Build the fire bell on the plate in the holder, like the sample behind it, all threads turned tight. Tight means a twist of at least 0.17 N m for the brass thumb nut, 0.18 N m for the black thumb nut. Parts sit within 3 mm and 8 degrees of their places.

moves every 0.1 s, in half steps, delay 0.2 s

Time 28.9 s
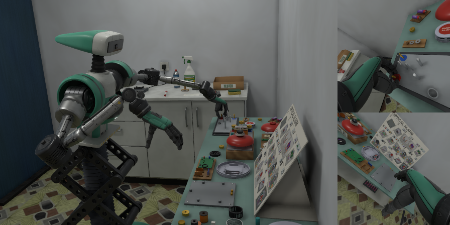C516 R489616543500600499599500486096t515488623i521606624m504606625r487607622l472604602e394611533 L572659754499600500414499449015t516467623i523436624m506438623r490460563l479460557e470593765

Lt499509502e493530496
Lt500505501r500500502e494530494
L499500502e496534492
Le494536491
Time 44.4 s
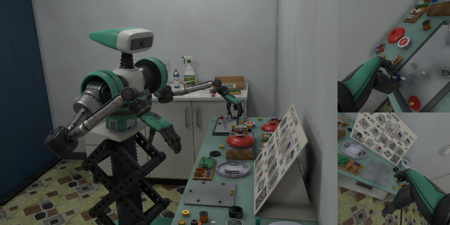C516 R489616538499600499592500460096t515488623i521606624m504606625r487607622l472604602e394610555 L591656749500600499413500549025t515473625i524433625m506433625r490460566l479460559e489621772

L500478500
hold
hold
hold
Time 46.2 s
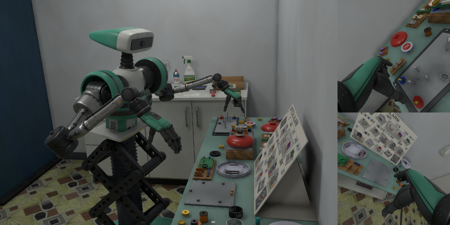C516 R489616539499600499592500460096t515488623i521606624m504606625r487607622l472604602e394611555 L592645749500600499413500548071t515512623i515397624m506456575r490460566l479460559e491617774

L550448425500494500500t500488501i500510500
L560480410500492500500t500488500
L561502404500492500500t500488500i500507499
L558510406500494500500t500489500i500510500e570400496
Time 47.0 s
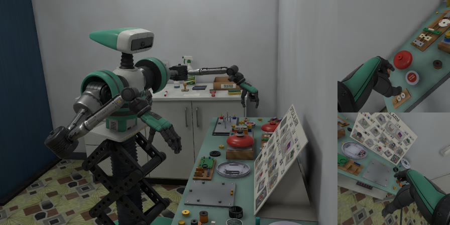C516 R489616538499600499592500460096t515488623i521606624m504606625r487607622l472604602e394611555 L610636720499600500409499542030t515484625i515422626m506456575r490460566l479460559e516581773

L526512436498496499500t500499500i500504500m500501500r500500501l500501500
L530514415498494499500t500497500i500504500r500500501
L530514393500494500500m500500501r500500501
L524514381500494500500t500493499i500507499m500499499r500500498l501500499
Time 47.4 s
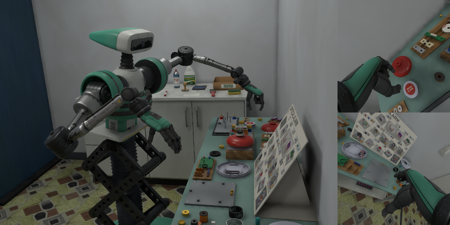C516 R489616539499600499592500460096t515488623i521606624m504606625r487607622l472604602e394611555 L616637708500600501408499538025t515481624i515427625m506457574r490460566l478461559e527561761

L515514380498494499500t500501500i500501500m500499500r500500499l501500500
L506514382498492499500t500496500i500505499m500500499
L500514385501492498500t500501501i500497501m500500501r500500501
L495512384501494498500e531502410
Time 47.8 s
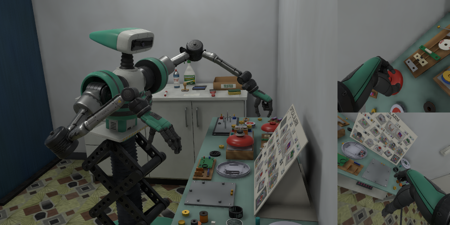C516 R489616538499600499592500460096t515488623i521606624m504606625r487607622l472604602e394611555 L620641684499600500406499534021t515479624i515430625m506456574r490460566l479461559e538554740

L494512383499494497500i500497500e527522427
L493510385498492499500e525532430
L492516401e520534437
L494526429500496500500e515530445
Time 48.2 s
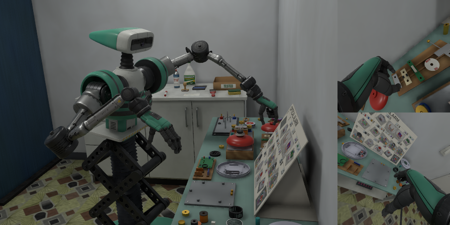C516 R489616538499600499592500460096t515488623i521606624m504606625r487607622l472604602e394611555 L619643660500600501405500530022t515479625i516428625m506456574r490460566l479461559e544557723

L497530462e509522465
L498518484
hold
hold
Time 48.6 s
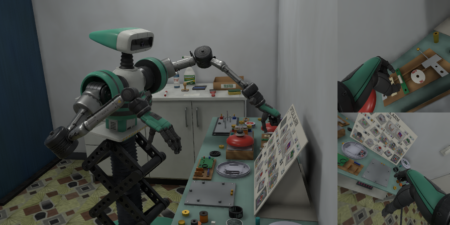C516 R489616538499600499592500460096t515488623i521606624m504606625r487607622l472604602e394611555 L618648649499600501404499528022t515479625i516428625m506456574r490460566l479461559e546562715

hold
hold
L502474501
L502444501
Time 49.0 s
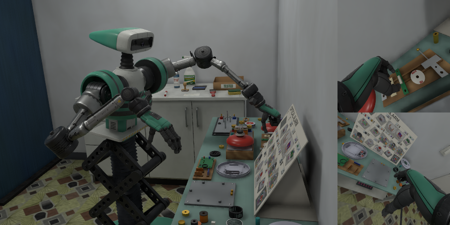C516 R489616538499600499592500460096t515488623i521606624m504606625r487607622l472604602e394611555 L618648650500600501404500528022t515479625i516428625m506456574r490460566l479461559e546561715

L500414500
L497404501
L499410502
L500432500
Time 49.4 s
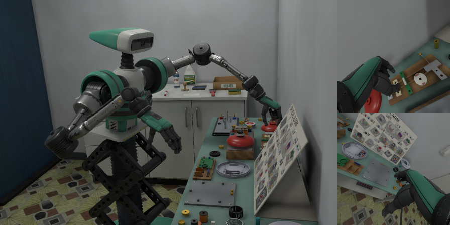C516 R489616538499600499592500460096t515488623i521606624m504606625r487607622l472604602e394611555 L619636650500600501404500528022t515479625i516428625m506456574r490460566l479461559e545557717

L500464500
L500486500
hold
hold
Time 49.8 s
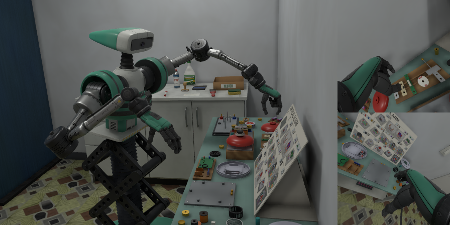C516 R489616538499600499592500460096t515488623i521606624m504606625r487607622l472604602e394611555 L619624650500600501404500528022t515479625i516428625m506456574r490460566l479461559e543552720

L501498503
L501496513501498498500
L503490531503498499500
L503484553506498499500
L502478573507498500500e490498555
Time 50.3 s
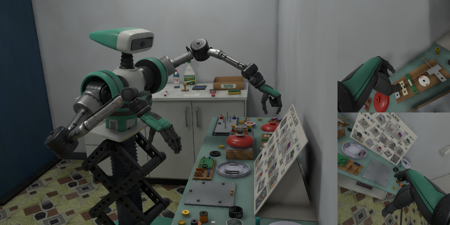C516 R489616538499600499592500460096t515488623i521606624m504606625r487607622l472604602e394611555 L619623652500600502404500527022t515479625i516428625m506456574r490460566l479461559e542552722

L500474591507496500500
L492474605509496501500
L484474612508498503500
L472478614507498504500e464518598
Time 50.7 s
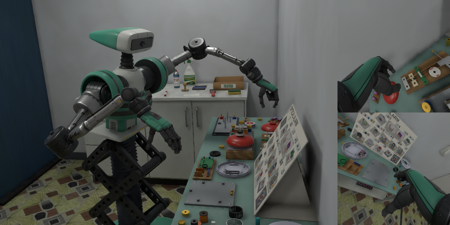C516 R489616538499600499592500460096t515488623i521606624m504606625r487607622l472604602e394611555 L619619667500600506403499525022t515479625i516428625m506456574r490460566l479461559e540551731

L461484613506500506500e459532602
L452490605506504506500e454542599
L444496592503506507500e449550591
L436502575500510507500e450568582
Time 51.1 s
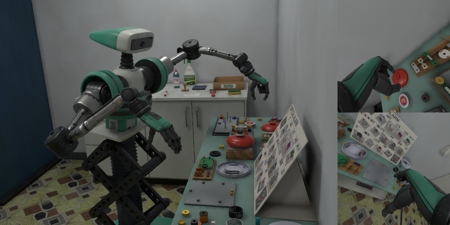C516 R489616538499600499592500460096t515488623i521606624m504606625r487607622l472604602e394611555 L611615692497599510403495525022t515479625i516428625m506456574r490460566l479461559e530556755

L430506554498512506500
L429506534497516505500
L430508518495518504500
L434506502494520501500
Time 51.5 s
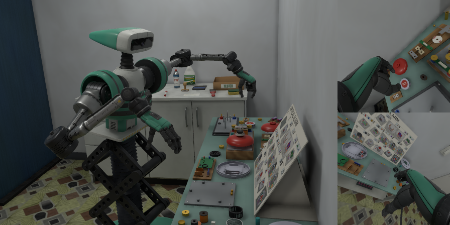C516 R489616538499600499592500460096t515488623i521606624m504606625r487607622l472604602e394611555 L599616703495599509405492532022t515479625i516428625m506456574r490460566l479461559e522568768

L439504491494520498500e470588516
L445500482494520498500e477588506
L451498477492518497500e483580496
L458496477493516496500e488562492
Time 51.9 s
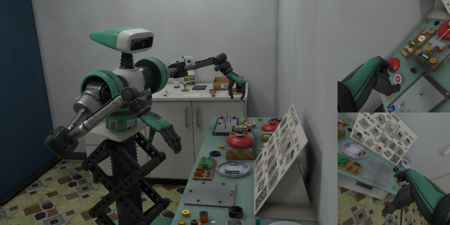C516 R489616538499600499592500460096t515488623i521606624m504606625r487607622l472604602e394611555 L584617702496600504412495546022t515479625i516428625m506456574r490460566l479461559e513591775

L466496480495512497500e492550490
L475494483497510498500e497538491
L485494490497506498500e497522493
L493498496498504499500e497514498
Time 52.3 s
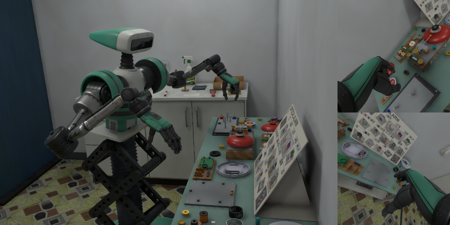C516 R489616538499600499592500460096t515488623i521606624m504606625r487607622l472604602e394610555 L577616698500600501416499555022t515479625i516428625m506456574r490460566l479461559e511602773

L498498499
hold
hold
hold
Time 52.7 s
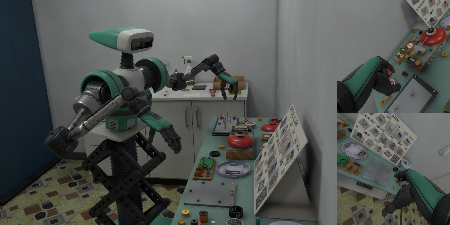C516 R489616538499600499592500460096t515488623i521606624m504606625r487607622l472604602e394610555 L576616697500600500417500556022t515479625i516428625m506456574r490460566l479461559e511603772

Le503510495
Le504526486
Le507542476
Le509542472
hold
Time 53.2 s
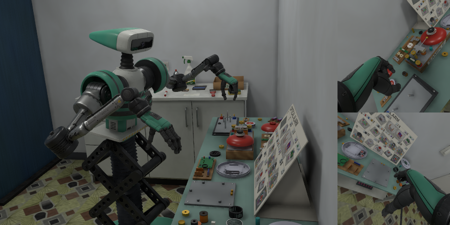C516 R489616538499600499592500460096t515488623i521606624m504606625r487607622l472604602e394611555 L576616697500600500417500556022t515479625i516428625m506456574r490460566l479461559e511606771

hold
hold
hold
L519512479500496500500e516488494
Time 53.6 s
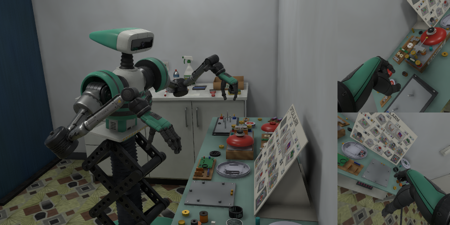C516 R489616538499600499592500460096t515488623i521606624m504606625r487607622l472604602e394611555 L576616697500600500417500556022t515479625i516428625m506456574r490460566l479461559e512611768

L539526456500490500500e534472489
L556536437500488500500e550472476
L566544429500486500500e559496451
L571546422498484499500e560526424
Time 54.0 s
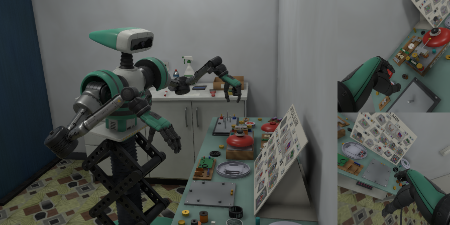C516 R489616539499600499592500460096t515488623i521606624m504606625r487607622l472604602e394610555 L581619691500600500415499553022t515479625i516428625m506456574r490460566l479461559e515609767

L571546418498484499500
L570546417498486499500
L568546416499486497500
L567546417499484497500
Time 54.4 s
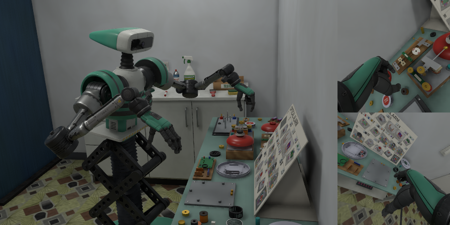C516 R489616538499600499592500460096t515488623i521606624m504606625r487607622l472604602e394611555 L597630674499600501410499543022t515479625i516428625m506456574r490460566l479461559e530613748

L569546418499484497500
L570546419498484499500
L566546422498486499500
L549548441499490497500
